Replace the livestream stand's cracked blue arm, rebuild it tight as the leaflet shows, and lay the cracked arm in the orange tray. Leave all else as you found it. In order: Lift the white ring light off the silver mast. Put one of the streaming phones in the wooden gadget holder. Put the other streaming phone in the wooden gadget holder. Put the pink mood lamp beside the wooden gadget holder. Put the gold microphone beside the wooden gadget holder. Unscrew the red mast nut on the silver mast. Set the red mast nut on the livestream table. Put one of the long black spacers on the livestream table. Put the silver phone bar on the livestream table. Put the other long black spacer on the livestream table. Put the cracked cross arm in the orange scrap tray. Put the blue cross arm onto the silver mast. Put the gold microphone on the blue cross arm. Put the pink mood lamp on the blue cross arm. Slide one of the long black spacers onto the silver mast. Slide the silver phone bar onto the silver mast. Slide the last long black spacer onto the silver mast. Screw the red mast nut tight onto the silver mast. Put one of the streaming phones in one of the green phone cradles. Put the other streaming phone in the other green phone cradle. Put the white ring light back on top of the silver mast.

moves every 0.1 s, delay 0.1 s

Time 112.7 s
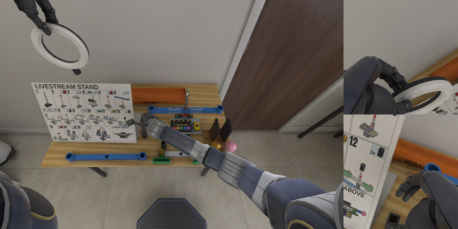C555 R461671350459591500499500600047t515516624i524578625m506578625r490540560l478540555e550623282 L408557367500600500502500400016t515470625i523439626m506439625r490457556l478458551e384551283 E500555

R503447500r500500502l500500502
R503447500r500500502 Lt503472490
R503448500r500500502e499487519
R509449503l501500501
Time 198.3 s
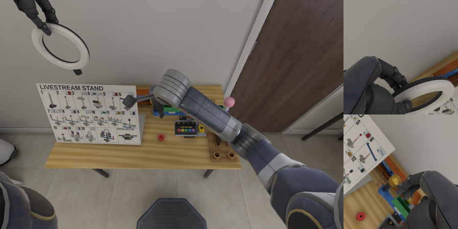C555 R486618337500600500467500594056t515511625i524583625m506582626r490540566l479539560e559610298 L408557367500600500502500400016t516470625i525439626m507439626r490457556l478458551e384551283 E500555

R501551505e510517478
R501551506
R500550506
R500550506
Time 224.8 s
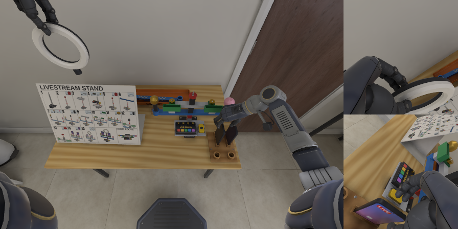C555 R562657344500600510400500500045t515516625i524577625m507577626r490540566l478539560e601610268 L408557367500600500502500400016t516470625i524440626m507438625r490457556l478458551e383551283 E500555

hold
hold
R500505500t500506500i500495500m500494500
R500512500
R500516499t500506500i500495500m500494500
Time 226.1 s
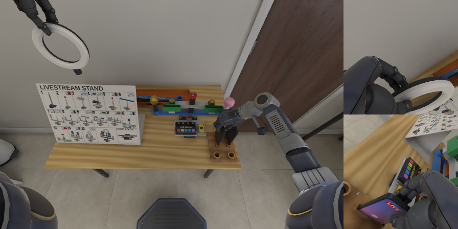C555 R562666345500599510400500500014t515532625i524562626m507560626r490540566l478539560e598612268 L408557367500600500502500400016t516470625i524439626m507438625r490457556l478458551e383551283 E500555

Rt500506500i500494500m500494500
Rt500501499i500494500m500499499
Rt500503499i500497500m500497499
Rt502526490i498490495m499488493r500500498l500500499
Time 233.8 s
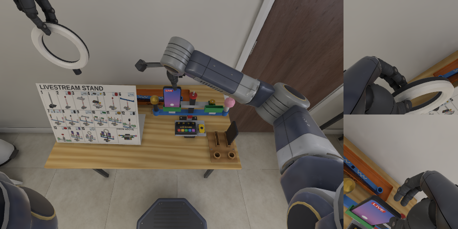C555 R503606362508600503493498600030t515524624i524570625m506569625r490540559l479539554e573580313 L408557367500600500502500400016t516470625i524439626m507438625r490457556l478458551e384551282 E500555

R547497488500474499500r500500502l500501503
R546508488499474500500
R541521489499476500500r500500502
R537530490500478500500r500500502l500500501e531523458
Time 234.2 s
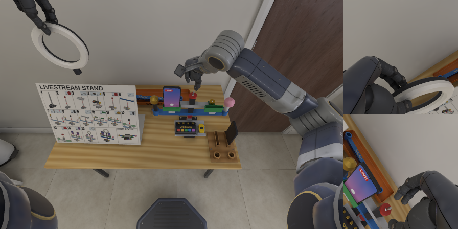C555 R521604357508600506457498590033t515522624i524571626m506571625r490540563l478540558e594584300 L408556367500600500502500400016t516470625i524439626m507438625r490457556l478458551e383551283 E500555

R536534490500479500500r500500502
R536534490500480500500r500500502l500499501
R536534491500480499500
R536534491500479499500
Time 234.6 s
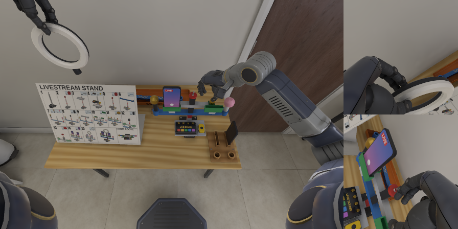C555 R537618354505600508431498572033t515522624i524571626m506571625r490540565l478540559e606594281 L408556367500600500502500400016t516470625i524439626m507438625r490457556l478458551e383551283 E500555

R536535490500479499500
R536535491500479499500l501500500
R535534491500479500500
R535534491500480500500e501503491
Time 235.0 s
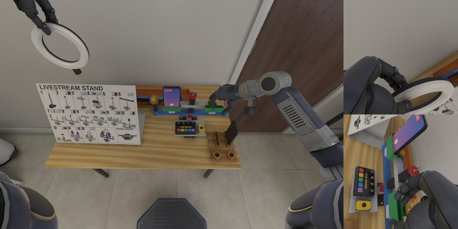C555 R553633350504599510412499547033t515522624i524571626m506571625r490540566l478539559e609600269 L408556367500600500502500400016t516470625i524439626m507438625r490457556l478458551e383551283 E500555

R535534491500480499500
R535533491500479499500
R532530491500481499500
R527525493500484499500
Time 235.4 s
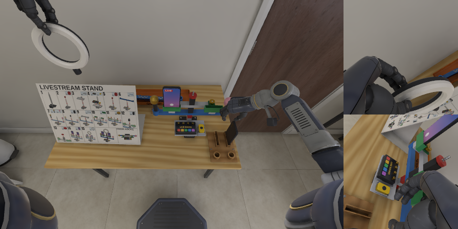C555 R568649347501599511402499518033t515522624i524571626m506571625r490540566l479539559e609602265 L408556367500600500502500400016t516470625i524439626m507438625r490457556l478458551e383551283 E500555

R518517495500489499500
R511510497500494500500
R506504497500497500500
hold
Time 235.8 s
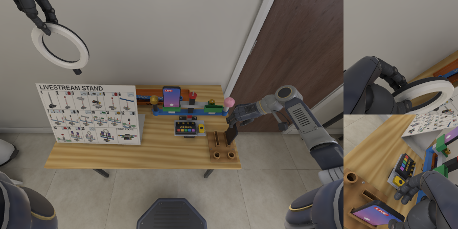C555 R576657345499599510400499501033t515522624i524571626m506571625r490540566l479539559e608602267 L408556367500600500502500400016t516470625i524439626m507438625r490457556l478458551e383551283 E500555

R500499499
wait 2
R500500499
R499500499
R499500499
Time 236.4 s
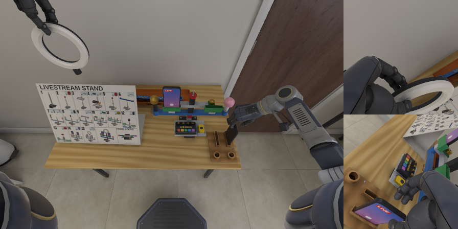C555 R577658345499599511400499500033t515522624i524571626m506571625r490540566l479539559e608602267 L408556367500600500502500400016t516470625i524439626m507438625r490457556l478458551e383551283 E500555

hold
R500500499
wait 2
R500505499t500505500i500494500m500495500
R500510499 Li497518493m499510496
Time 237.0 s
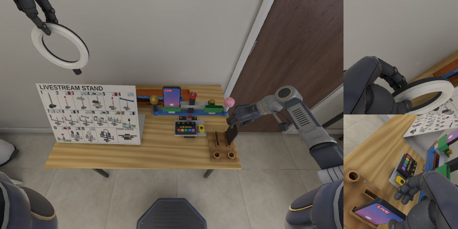C555 R577658345499599511400499500033t515522624i524571626m506571625r490540566l479539559e608602267 L408556367500600500502500400016t516470625i524439626m507438625r490457556l478458551e383551283 E500555

R500514499t500505500i500493499m500495500
R500515499500499499500t500504500i500493499m500495500e498501503
R500513498t500504500i500494500m500495500e499500503
R501509499t500504500m500495500
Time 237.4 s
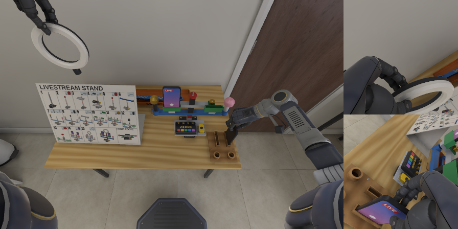C555 R577664345500599510400500499019t515529624i524561625m506564625r490540566l479539559e607603268 L408556367500600500502500400016t516470625i524439626m506438625r490457556l478458551e383551283 E500555

R500505499t500504500i500495500m500495500
Rt500504500i500494500m500495500
Rt500504500i500494500m500495500
Rt500505500i499497500m500495500
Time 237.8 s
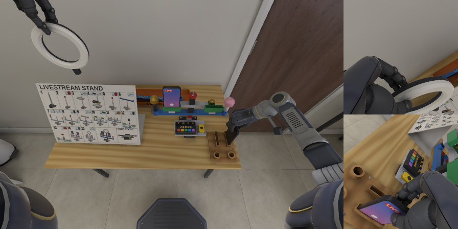C555 R577666345500599510400500499009t515533624i524556626m506558625r490540566l479539559e606603268 L408556367500600500502500400016t516470625i524439626m506438625r490457556l478458551e383551283 E500555

Rt500500499i499500499m500495500
Rt500503499i499497499m500499500
Rt502523491i497487495m499491494r500500499l500500499
Rt506543478i495478490m499482488r500500497l500500497
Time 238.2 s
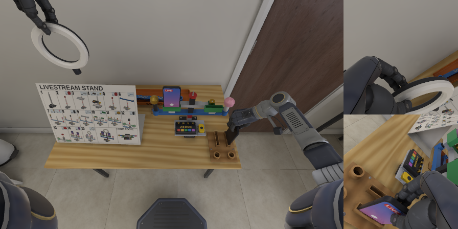C555 R577666345500599510400500499007t515533624i524555626m506555626r490540566l479539559e606603269 L408556367500600500502500400016t516470625i524439626m506438625r490457556l478458551e383551283 E500555

R500497499t509552464i493471484m498476483
R500488498t509551465r500500497l501500497
R500476499501501500500r500500497
R498464500501504500500l501501498
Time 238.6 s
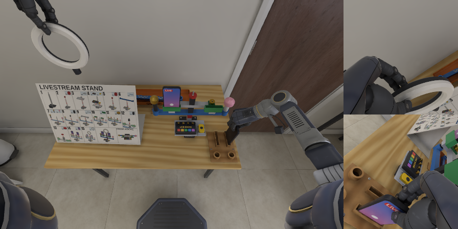C555 R577663345500599510400500499003t515536624i524554626m506554625r490540562l479539556e607603268 L408556367500600500502500400016t516470625i524439626m506438625r490457556l478458551e383551283 E500555

R496456501500507500500r500500497l500500498e510488497
R492456503500512500500e509488497
R490460505500516501500t508549466i492471483r500501497l500500498e507492496
R488463506500518501500e506494496
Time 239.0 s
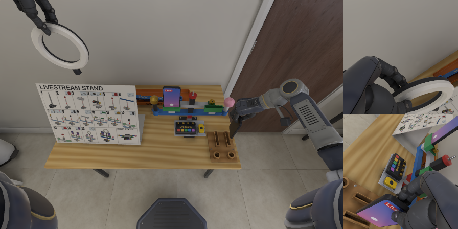C555 R574646346501599511401500514002t515536624i524554626m506554625r490540559l479539554e610599266 L408556367500600500502500400016t516470625i524439626m506438625r490457556l478458551e383551283 E500555

R488463506501519500500e506493498
R488463505501519500500r499501498l500501499e505491500
R489463505500518501500e505490503
R489463506500518501500e505488506
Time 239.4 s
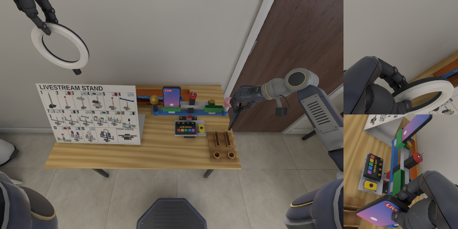C555 R569630349504599511409499541002t515536624i525554626m506554625r490541557l479540552e613596264 L408556367500600500502500400016t516470625i524439626m506438625r490457556l478458551e383551283 E500555

R488464506501519501500r500502499l500501499e505486508
R488466506501519500500
R489471505500518500500
R489476505500518501500
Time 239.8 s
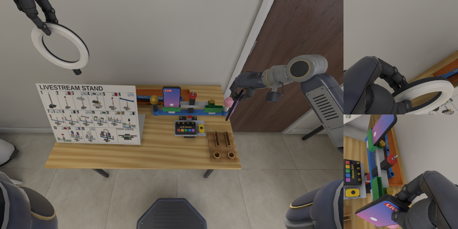C555 R564615352506599510424499564002t515536624i525554626m506554625r490543556l478542551e615590267 L408556367500600500502500400016t516470625i524439626m506438625r490457556l478458551e383551283 E500555

R489480506501519501500
R488483506501519500500
R488485506501519500500e499487516
R489487506501519501500
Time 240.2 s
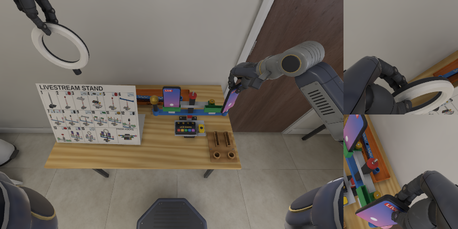C555 R559607355508599508445498583002t515536624i525554626m506554625r490543556l478542551e615585272 L408556367500600500502500400016t516470625i524439626m506438625r490457556l478458551e383551283 E500555

R489488505500518501500
R489489505500518500500
R489490506501519500500
R489492506501519500500
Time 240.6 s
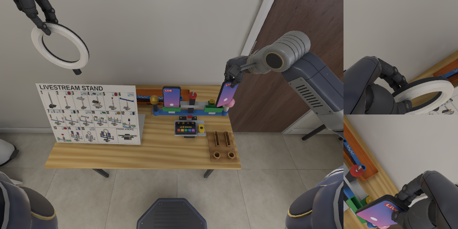C555 R554602358509599506470497595002t515536624i525554626m506554625r490543556l478542551e613580280 L408556367500600500502500400016t516470625i524439626m506438625r490457556l478458551e383551283 E500555

R488495505501518501500 Lt503472489
R489503505501517500500e487494520
R492512504500515500500e487500516
R496515502500509500500e492505508
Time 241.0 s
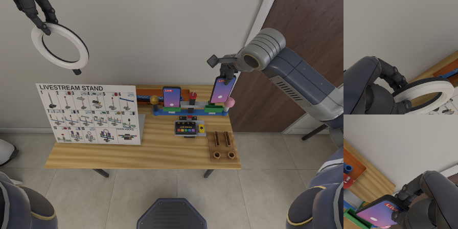C555 R550602361510599505496496600002t515536624i525554626m506554625r490543556l478542551e608578289 L408556367500600500502500400016t515470625i524439626m506438625r490457556l478458551e383551283 E500555

R499513500e497506501
R501507499e499503499
hold
hold
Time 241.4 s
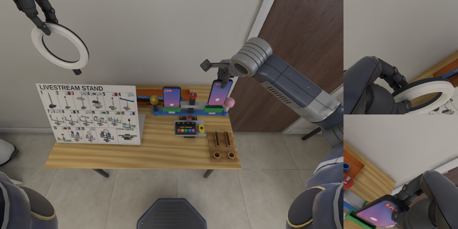C555 R549607362510599504502496600002t515536624i525554626m506554625r490543556l478542551e606580291 L408557367500600500502500400016t515470625i524439626m506438625r490457556l478458551e383551282 E500555

R500499498
hold
hold
R501498498
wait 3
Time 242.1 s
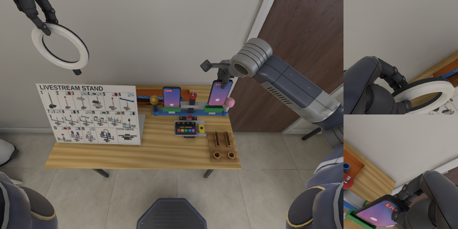C555 R549607361510599504501496600002t515536624i525554626m506554625r490543556l478542551e606580291 L408557367500600500502500400016t515470625i524439626m506438625r490457556l478458551e383551282 E500555

R501501499500502502500
R501504499500504503500
R501505499500503502500
R501505498
R501505498 Lt505472489
